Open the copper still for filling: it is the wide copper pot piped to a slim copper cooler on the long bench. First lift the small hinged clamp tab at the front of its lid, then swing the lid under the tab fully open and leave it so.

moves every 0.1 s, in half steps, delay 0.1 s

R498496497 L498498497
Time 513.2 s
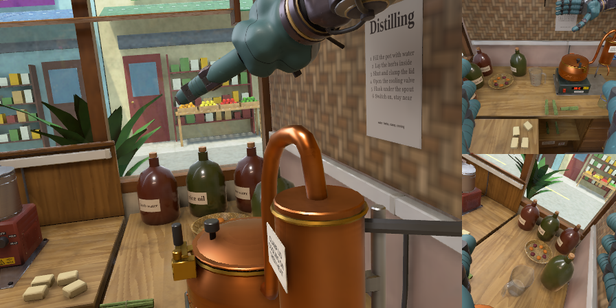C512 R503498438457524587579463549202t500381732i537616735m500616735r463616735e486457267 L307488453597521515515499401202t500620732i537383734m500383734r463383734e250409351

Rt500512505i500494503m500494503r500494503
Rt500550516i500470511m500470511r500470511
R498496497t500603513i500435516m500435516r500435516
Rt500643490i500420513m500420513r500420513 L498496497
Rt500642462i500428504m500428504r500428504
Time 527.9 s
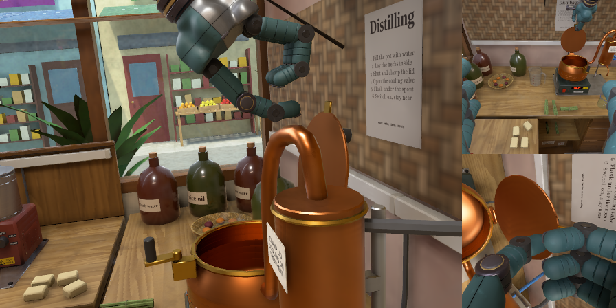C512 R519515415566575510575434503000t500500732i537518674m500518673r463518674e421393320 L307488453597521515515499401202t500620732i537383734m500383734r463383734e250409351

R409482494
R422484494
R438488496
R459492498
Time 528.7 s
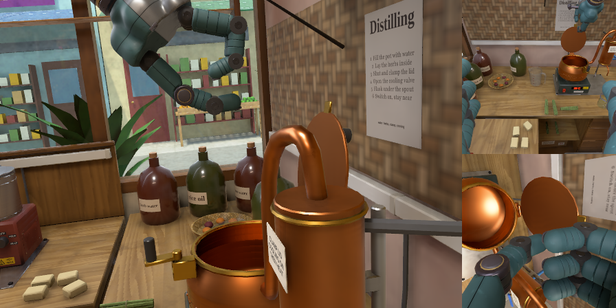C512 R498512414565575509575434503000t500500732i537518674m500518673r463518674e415394311 L307488453597521515515499401202t500620732i537383734m500383734r463383734e250409351

R500498497
Rt500499500m500500501
Rt500483506i500505517m500506517r500506517
Rt500455512i500531548m500531548r500531548
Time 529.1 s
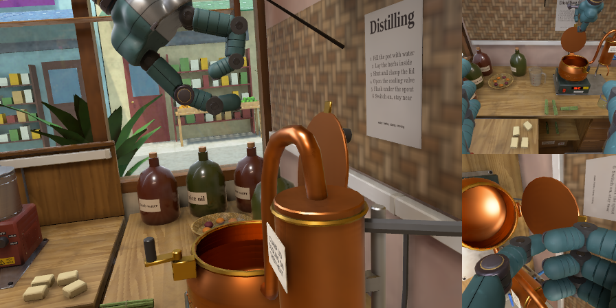C512 R498512414565575509576435503000t500497733i537518677m500519677r463518677e416394311 L307488453597521515515499401202t500620732i537383734m500383734r463383734e250409351

Rt500417509i500573560m500573560r500573560
Rt500404498i500590541m500590541r500590541
Rt500429493
Rt500460491
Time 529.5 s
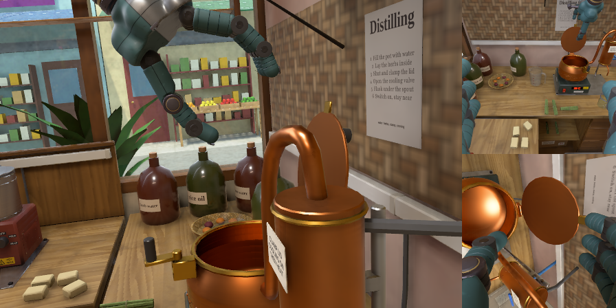C512 R498512414565576509576435503174t500405741i537607737m500607737r463607737e416394311 L307488453597521515515499401202t500620732i537383734m500383734r463383734e250409351

Rt500477492i500510498m500510498r500510498
Rt500486494
Rt500489495
hold
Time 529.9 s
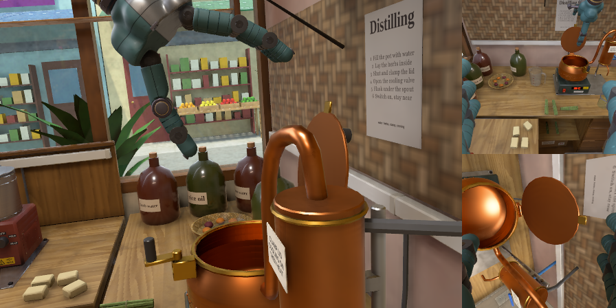C512 R498512414565575509576435503202t500383733i537616735m500616735r463616735e416394311 L307488453597521515515499401202t500620732i537383734m500383734r463383734e250409351

Rt500497499
Rt500499500
hold
hold
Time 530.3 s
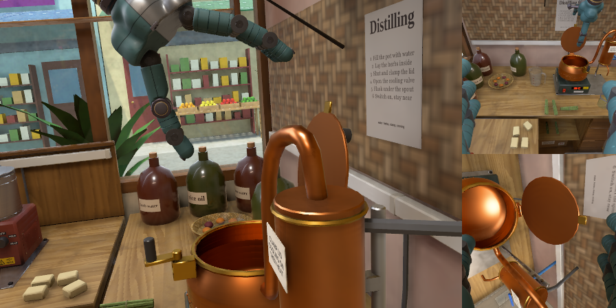C512 R498512414565575509576435503202t500380732i537616735m500616735r463617735e416394311 L307488453597521515515499401202t500620732i537383734m500383734r463383734e250409351

hold
hold
hold
hold
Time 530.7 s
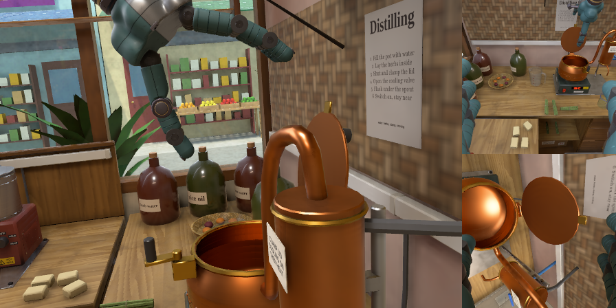C512 R498512414565575509576435503202t500380732i537616735m500616735r463617735e416394311 L307488453597521515515499401202t500620732i537383734m500383734r463383734e250409351

hold
hold
hold
hold
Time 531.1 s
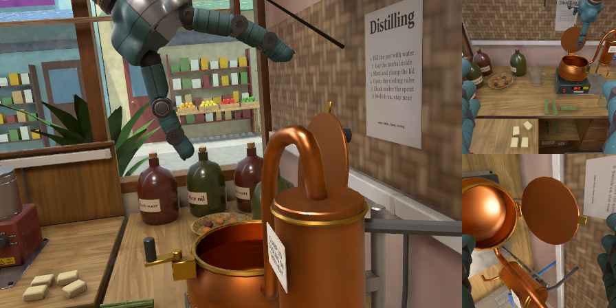C512 R498512414565575509576435503202t500380732i537616735m500616735r463617735e416394311 L307488453597521515515499401202t500620732i537383734m500383734r463383734e250409351

done
